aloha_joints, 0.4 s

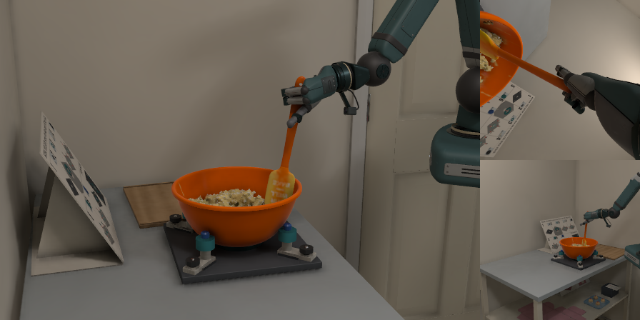R joints -44 6 139 -46 -82, 465 352 349, 97 12 -20, -11 99 2, 0, tips 65 96 79, 23 46 57, 5 45 53. Torso joints 712. Base. Camera 29 1611 606, 36 -89 -28, -93 -38 0
[-0.773, 0.099, 2.419, -0.800, -1.435, 0.00, 0.065, 0.096, 0.079, 0.023, 0.046, 0.057, 0.005, 0.045, 0.053, 0.712, 0.000, 0.000, 0.000]

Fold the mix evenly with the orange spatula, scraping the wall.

[-0.914, 0.242, 2.166, -0.604, -1.540, 0.00, 0.064, 0.096, 0.079, 0.023, 0.048, 0.055, 0.005, 0.048, 0.052, 0.712, 0.000, 0.000, 0.000]
